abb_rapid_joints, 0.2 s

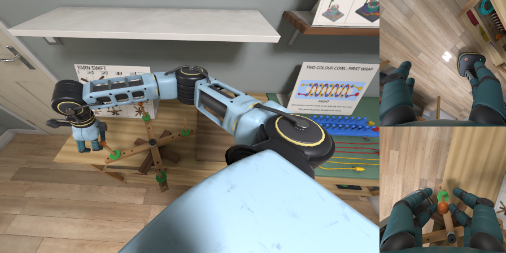R joints 81 12 -82 83 -103 79 -78, 511 66 212, 16 25 -96, 85 -53 0, 36, tips 19 -26 131, 19 26 131, -19 19 133, -19 -18 133. L joints 112 80 -92 83 -89 109 -87, 430 517 343, 0 0 -100, 0 -100 0, 112, tips 19 66 131, 19 -66 131, -19 -66 131, -19 66 131. Torso joints 749. Base. Head -42 55. Camera 108 -46 639, 43 -39 -82, -67 -75 0
T_ROB_R: MoveAbsJ [81.3,11.9,-81.6,82.8,-103.2,78.5,-77.9], vmax, fine, tool0;
T_ROB_R: g_MoveTo 36.5;
T_ROB_R: Set_thumb [18.6,-26.4,131.4];
T_ROB_R: Set_index [18.6,26.2,131.1];
T_ROB_R: Set_middle [-18.6,18.9,133.3];
T_ROB_R: Set_ring [-18.6,-17.8,133.2];
T_ROB_L: MoveAbsJ [111.5,80.2,-92.1,82.9,-88.7,109.4,-87.1], vmax, fine, tool0;
T_ROB_L: g_MoveTo 111.7;
T_ROB_L: Set_thumb [18.6,66.1,131.0];
T_ROB_L: Set_index [18.6,-66.1,131.0];
T_ROB_L: Set_middle [-18.6,-66.1,131.0];
T_ROB_L: Set_ring [-18.6,66.1,131.0];
Set_torso [749.2];
Set_base [0.0,0.0,0.0];
Set_head [-41.7,54.6];

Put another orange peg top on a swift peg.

T_ROB_R: g_MoveTo 36.2;
T_ROB_R: Set_thumb [18.6,-26.8,131.4];
T_ROB_R: Set_index [18.6,26.5,131.2];
T_ROB_R: Set_middle [-18.6,15.4,132.8];
T_ROB_R: Set_ring [-18.6,-14.3,132.7];
Set_head [-41.6,54.6];
